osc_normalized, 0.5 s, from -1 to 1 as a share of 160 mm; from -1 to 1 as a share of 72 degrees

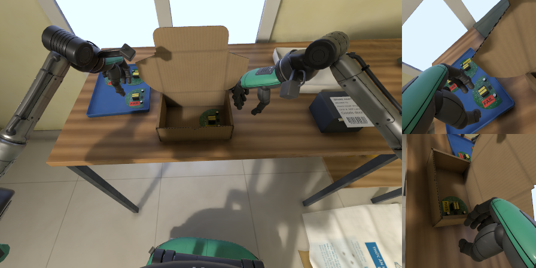R 500 -80 883, -1 -1 -100, 50 87 -1, 27, tips 15 27 123, 21 68 125, 4 71 125, -12 72 122, -27 74 109. L 562 296 880, 3 1 -100, -99 -11 -3, 39, tips 15 -20 124, 24 -74 125, 6 -74 125, -10 -40 66, -21 -39 59. Base. Head 6 47. Camera 140 8 1264, 56 7 -82, 10 -99 -1

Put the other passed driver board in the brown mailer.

[0.058, 0.156, -0.025, 0.006, 0.003, 0.283, 0.29, -0.003, -0.021, 0.009, 0.000, 0.022, 0.007, 0.000, 0.003, 0.001, 0.000, 0.000, 0.000, 0.000, 0.000, 0.000, 0.700, 0.170, -0.153, -0.013, 0.002, -0.002, 0.20, 0.000, 0.000, 0.000, 0.000, 0.000, 0.000, 0.000, 0.000, 0.000, 0.000, 0.000, 0.000, 0.000, 0.000, 0.000, 0.000, 0.000, 0.000, 0.000, 0.000]
